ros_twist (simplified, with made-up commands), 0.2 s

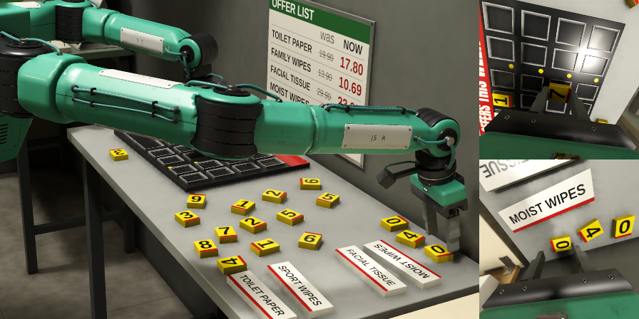R 568 -807 47, 20 -9 -98, 43 90 1, 60. L 558 -161 61, 0 0 -100, -96 27 0, 43. Base. Camera -606 -1459 695, 66 66 -37, 71 -70 2

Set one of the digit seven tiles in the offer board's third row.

right_twist: {linear: {x: 0.004, y: 0.010, z: 0.005}, angular: {x: 0.00, y: 0.00, z: 0.00}}
right_gripper: {position: 0.060}
left_twist: {linear: {x: -0.003, y: 0.007, z: -0.001}, angular: {x: 0.00, y: 0.00, z: 0.00}}
left_gripper: {position: 0.034}
cmd_vel: {linear: {x: 0.000, y: 0.000}, angular: {z: 0.00}}
